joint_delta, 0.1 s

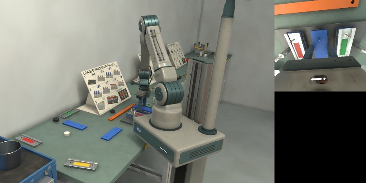R joints 94 35 -15 124 23 23 -69, -62 -387 59, 0 1 -100, -86 -51 -1, 47. Torso joints 603. Base. Camera 806 856 691, -52 -79 -33, -85 53 7

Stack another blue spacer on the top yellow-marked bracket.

R499502501500501497501510 B500500500
